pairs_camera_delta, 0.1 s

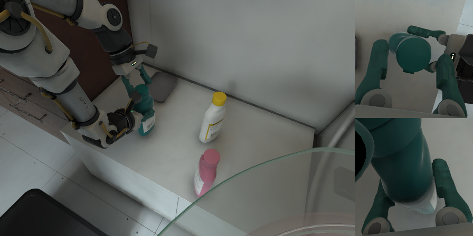R -112 -25 664, 39 -32 86, 88 39 -26, 42. L -109 -90 595, 32 73 60, -49 67 -55, 58. Camera 639, 4 -62 -78

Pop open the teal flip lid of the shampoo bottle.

R: position x=+0 y=+0 z=-1 rotation rx=+0.1 ry=+0.0 rz=+0.0 grip=-9 | L: position x=+0 y=+2 z=+1 rotation rx=+0.1 ry=+0.1 rz=-0.2
